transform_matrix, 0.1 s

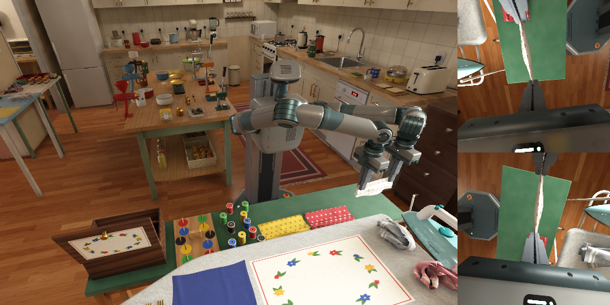R 602 126 928, 0 0 -100, 100 1 0, 2. L 595 283 927, 0 -1 -100, -100 -1 0, 2. Base. Camera 1228 -625 1633, -81 22 -54, 28 96 -3
right matrix: -0.006 1.000 0.000 0.602 1.000 0.006 0.005 0.126 0.005 0.000 -1.000 0.928; gripper: 0.002
left matrix: 0.015 -1.000 -0.001 0.595 -1.000 -0.015 -0.006 0.283 0.006 0.001 -1.000 0.927; gripper: 0.002
base: 0.000 0.000 0.000

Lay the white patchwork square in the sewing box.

right matrix: -0.005 1.000 0.001 0.599 1.000 0.005 0.004 0.112 0.004 0.001 -1.000 0.930; gripper: 0.000
left matrix: 0.014 -1.000 -0.001 0.592 -1.000 -0.014 -0.006 0.269 0.006 0.001 -1.000 0.930; gripper: 0.000
